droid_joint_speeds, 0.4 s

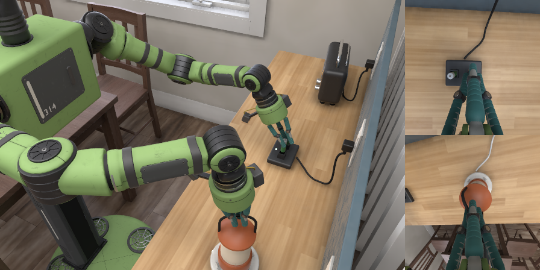R joints 93 9 -91 49 -87 81 -164, 634 -51 198, 13 12 -98, 40 -91 -6, 10. L joints 40 38 -24 80 40 -77 42, 636 346 92, 50 -1 -86, 43 -87 26, 16. Torso joints 793. Camera 765 -451 823, -35 65 -67, 89 45 -3

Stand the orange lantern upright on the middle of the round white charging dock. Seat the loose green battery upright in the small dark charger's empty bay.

[-0.02, -0.03, 0.00, -0.07, 0.00, -0.01, -0.04, 1.00, -0.04, -0.04, -0.02, -0.10, -0.03, 0.12, -0.04, 0.99, 0.000]
